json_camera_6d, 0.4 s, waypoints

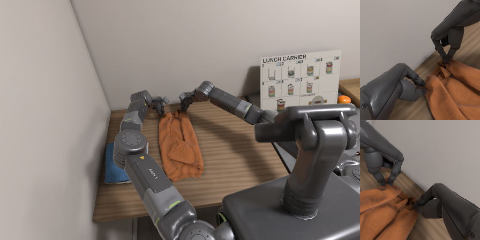R 21 -57 1104, -17 71 68, -43 -68 60, 0, tips 15 43 124, 24 46 124, 4 51 126, -10 43 56, -22 42 51. L -98 -35 1087, 19 67 72, -15 74 -65, 0, tips 16 -36 125, 24 -50 126, 8 -50 125, -10 -43 56, -22 -41 51. Base. Camera 764, -4 -72 -69
{"right": {"position": [0.021, -0.057, 1.104], "rotation": [-0.886, 0.197, -0.420, -0.433, -0.676, 0.596], "gripper": 0.000, "thumb": [0.015, 0.043, 0.124], "index": [0.024, 0.046, 0.124], "middle": [0.004, 0.051, 0.126], "ring": [-0.010, 0.043, 0.056], "little": [-0.022, 0.042, 0.051]}, "left": {"position": [-0.098, -0.035, 1.087], "rotation": [0.970, -0.013, -0.243, -0.153, 0.745, -0.650], "gripper": 0.000, "thumb": [0.016, -0.036, 0.125], "index": [0.024, -0.050, 0.126], "middle": [0.008, -0.050, 0.125], "ring": [-0.010, -0.043, 0.056], "little": [-0.022, -0.041, 0.051]}, "base": [0.000, 0.000, 0.000]}

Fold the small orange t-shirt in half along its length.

{"right": {"position": [0.024, -0.066, 1.090], "rotation": [-0.894, 0.199, -0.401, -0.411, -0.721, 0.558], "gripper": 0.000, "thumb": [0.017, 0.064, 0.116], "index": [0.021, 0.038, 0.121], "middle": [0.005, 0.039, 0.120], "ring": [-0.010, 0.043, 0.056], "little": [-0.022, 0.042, 0.051]}, "left": {"position": [-0.099, -0.045, 1.075], "rotation": [0.973, -0.007, -0.232, -0.135, 0.798, -0.587], "gripper": 0.000, "thumb": [0.018, -0.060, 0.116], "index": [0.021, -0.040, 0.122], "middle": [0.005, -0.041, 0.120], "ring": [-0.010, -0.042, 0.056], "little": [-0.021, -0.041, 0.051]}, "base": [-0.001, 0.000, 0.000]}
